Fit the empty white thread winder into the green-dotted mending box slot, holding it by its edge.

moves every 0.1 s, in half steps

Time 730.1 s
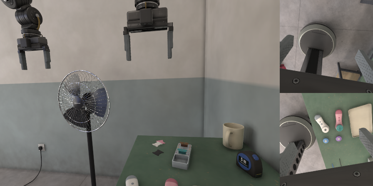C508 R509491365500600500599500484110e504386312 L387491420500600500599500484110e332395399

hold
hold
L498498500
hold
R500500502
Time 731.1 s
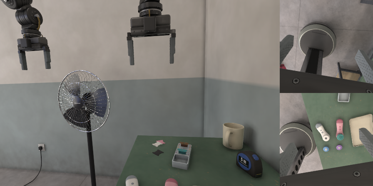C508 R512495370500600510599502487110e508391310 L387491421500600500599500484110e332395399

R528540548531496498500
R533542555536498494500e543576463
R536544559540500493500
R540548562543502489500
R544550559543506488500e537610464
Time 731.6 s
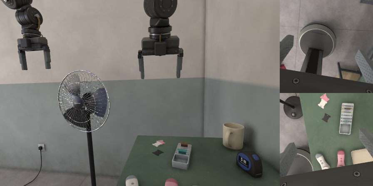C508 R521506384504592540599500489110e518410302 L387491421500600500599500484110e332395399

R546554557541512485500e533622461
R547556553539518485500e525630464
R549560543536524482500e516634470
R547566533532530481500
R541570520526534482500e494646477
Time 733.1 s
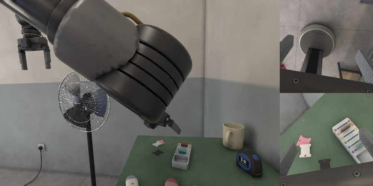C508 R527562405556568547566497425110e502503305 L387491421500600500599500484110e332395399

R436542537496512509500e447554547
R441532534497510508500
R448526527497506508500
R462518521497504506500
R473512513499502504500
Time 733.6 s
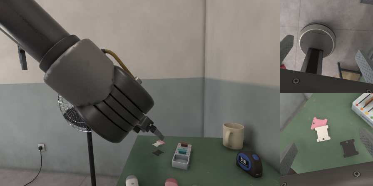C508 R514570413554574540560500420110e491513316 L387491421500600500599500484110e332395399

R487506506
R496500501500500502500
hold
hold
hold
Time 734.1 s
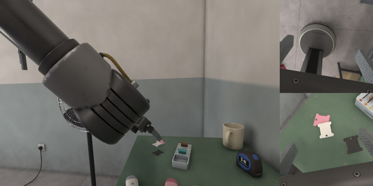C508 R512571414554575540560500420110e490514317 L387491421500600500599500484110e332395399

R506512509500500500460
R515526517500500500460
R522542522500500498460
R524552525
R521546520500500500460
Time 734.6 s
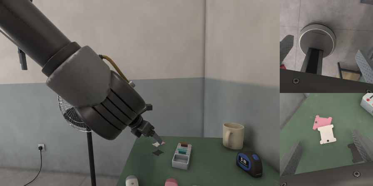C508 R516578418554574540560500420080e488514322 L387491421500600500599500484110e332395399

R514534513500500500466
R505520505
R502510500
R500506498
R500506500
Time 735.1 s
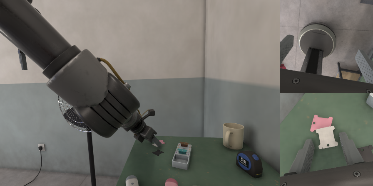C508 R518584420554574540560500420046e486515326 L387491421500600500599500484110e332395399

hold
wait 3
R500500500500500500497
hold
hold
hold
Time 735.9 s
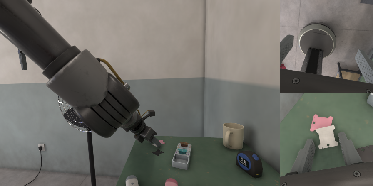C508 R518584420554574540560500420043e486515326 L387491421500600500599500484110e332395399

R500500500500500500497
hold
R500500500500500500497
hold
R500500500500500500497
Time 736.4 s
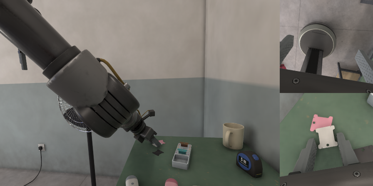C508 R518584420554574540560500420037e486515326 L387491421500600500599500484110e332395399

hold
R500500500500500500497
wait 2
R498494500
R498486500
R500472498
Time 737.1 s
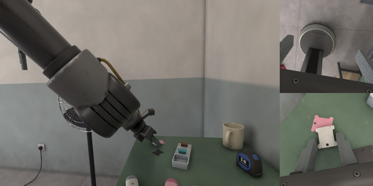C508 R518582420554574540560500420034e486515325 L387491421500600500599500484110e332395399

R502464498
R502472500
hold
hold
hold
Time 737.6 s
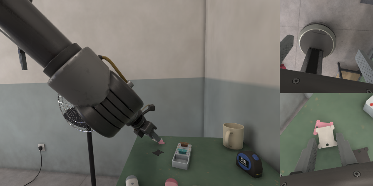C508 R518578420554574540560500420034e488514324 L387491421500600500599500484110e332395399

R500492500502500500500
R501486496504502503500
R505480493509510506500
R508478491516516511500
R510474490523524516500
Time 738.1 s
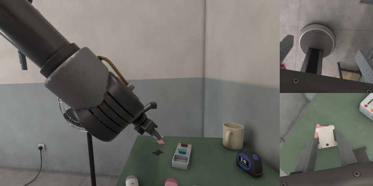C508 R519574419553574542553510416034e488515321 L387491421500600500599500484110e332395399

R513474486529530521500
R517472485532534526500
R522470480537538529500e482520464
R525472476539542533500
R527474472540544536500
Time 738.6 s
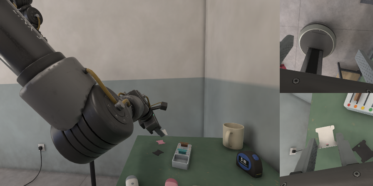C508 R524567414549573548516546413034e483520312 L387491421500600500599500484110e332395399

R530476471543546540500
R532480469545548543500
R534482468545550545500e446532494
R534486468544550547500e448526505
R534488468544550549500
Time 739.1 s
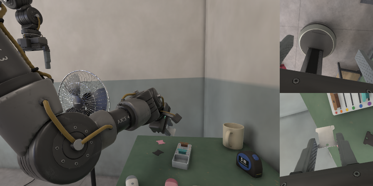C508 R533562406543570557459571443034e469528309 L387491421500600500599500484110e332395399

R532494469542550550500
R530498471541550552500
R527500472539548552500
R523504476535546551500
R520506479534544549500e487496540
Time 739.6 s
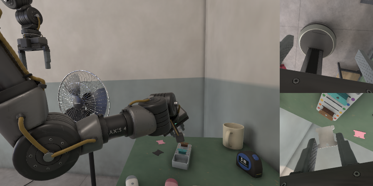C508 R540562399537567564415552494034e459531320 L387491421500600500599500484110e332395399

R517510483532540548500
R515512486528536546500e491492547
R510512490525532541500e484488564
R505514495521530538500e481482570
R503514496517524531500e487480563
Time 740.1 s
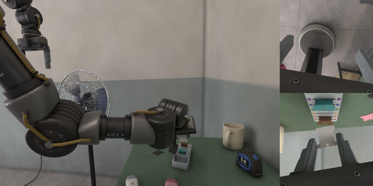C508 R543565396532564570406515530034e456528333 L387491421500600500599500484110e332395399

R500514498513520527500e491482549
R500512498509514518500e495490530
R500508498504508509500
R500506498
hold
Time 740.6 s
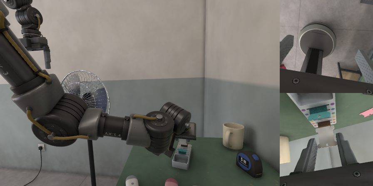C508 R543568395531564571408502538034e455526340 L387491421500600500599500484110e332395399

hold
hold
R500510498
R502520498
R502522498
R502518498500500502500
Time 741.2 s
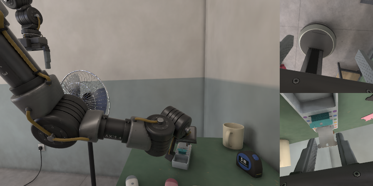C508 R543572395531564571407502538034e455526339 L387491421500600500599500484110e332395399

R500512498
R500508500
R500506500
R500506500
R500506498
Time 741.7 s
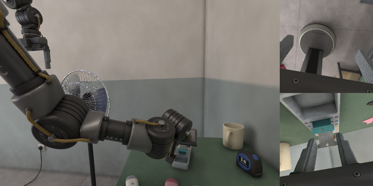C508 R543574395530564571407502538034e456526338 L387491421500600500599500484110e332395399

R500506500
hold
hold
hold
R500504500
R500510498
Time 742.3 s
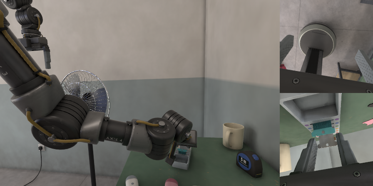C508 R543575395530564571407502538034e456526338 L387491421500600500599500484110e332395399

R500512498
R500510500496500501500
R500508502485500505500
R498506500476502510500
R498504500475502512500
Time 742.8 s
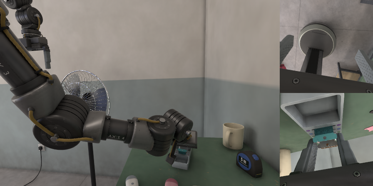C508 R543577395528571564408502538034e457526338 L387491421500600500599500484110e332395399

R498504498478500510500
R498502498482500507500
R500502498485500505500
hold
hold
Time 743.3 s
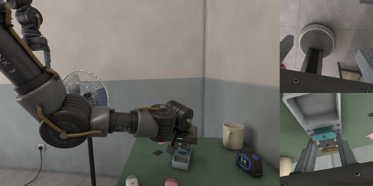C508 R543578395524581553408502538034e460525337 L387491421500600500599500484110e332395399

R498500500
hold
hold
R498500500500500500522
hold
hold
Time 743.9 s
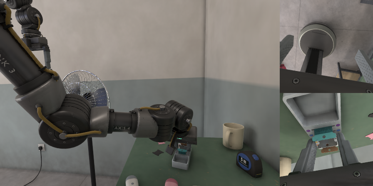C508 R543578395524581553408502538044e459526337 L387491421500600500599500484110e332395399

R500500500
hold
hold
R500494500
R500474498
R497450495
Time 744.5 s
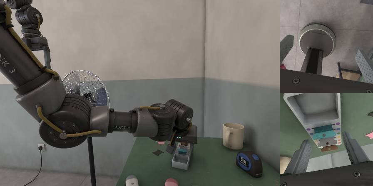C508 R543576395524581553408502538056e459525338 L387491421500600500599500484110e332395399

R494422491
R493402484
R491396480
R493406482
R494430489
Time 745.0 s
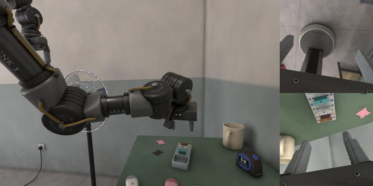C508 R541553391524581554408502538056e455521349 L387491421500600500599500484110e332395399

R497452493
R500476498
hold
hold
hold
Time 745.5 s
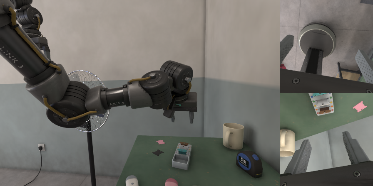C508 R541547390524581553408502538056e455519352 L387491421500600500599500484110e332395399

hold
hold
hold
hold
hold
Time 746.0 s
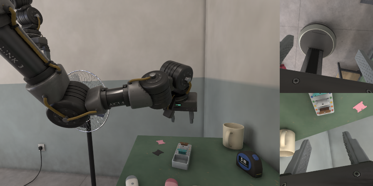C508 R541547390524581553408502538056e455519352 L387491421500600500599500484110e332395399

hold
hold
hold
hold
hold
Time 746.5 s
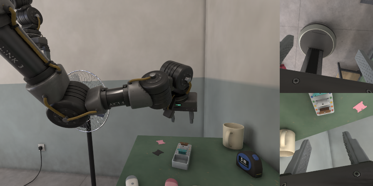C508 R541547390524581553408502538056e455519352 L387491421500600500599500484110e332395399

done
